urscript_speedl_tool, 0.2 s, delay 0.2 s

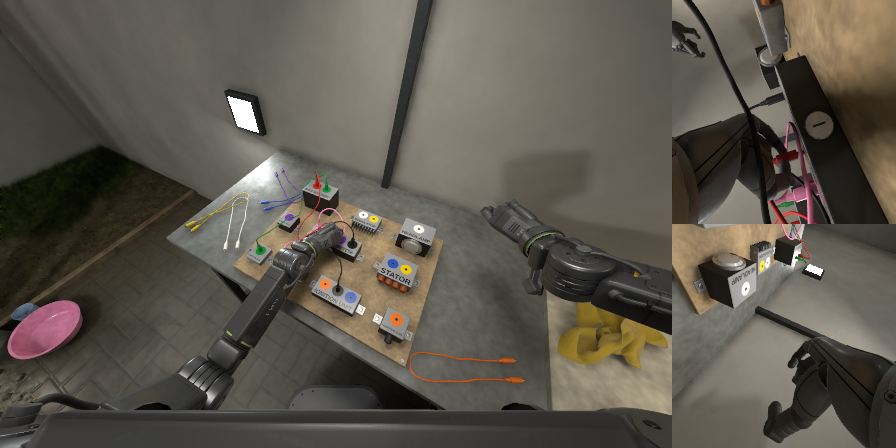R 399 386 344, 64 38 67, -72 0 69, 32, tips 12 9 91, 13 70 92, 6 37 62, -8 34 55, -17 33 50. L -19 558 449, -3 39 92, -99 14 -9, 0, tips 12 -30 90, 15 -48 92, 6 -38 52, -9 -37 47, -18 -35 42. Base. Head 0 50. Camera 622, 0 77 64, 100 0 0

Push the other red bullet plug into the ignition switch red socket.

speedl(in_tool([0.000, -0.001, -0.002, 0.00, 0.00, 0.00]), a=5) # right
rq_move(153) # right
set_thumb([0.000, 0.000, 0.000]) # right
set_index([0.000, 0.000, 0.000]) # right
set_middle([0.000, 0.000, 0.000]) # right
set_ring([0.000, 0.000, 0.000]) # right
set_little([0.000, 0.000, 0.000]) # right
speedl(in_tool([-0.002, 0.000, -0.005, 0.00, 0.00, 0.00]), a=5) # left
rq_move(255) # left
set_thumb([0.000, 0.000, 0.000]) # left
set_index([0.000, 0.000, 0.000]) # left
set_middle([0.000, 0.000, 0.000]) # left
set_ring([0.000, 0.000, 0.000]) # left
set_little([0.000, 0.000, 0.000]) # left
set_base([0.000, 0.000, 0.00])
set_head([0.00, 0.00])
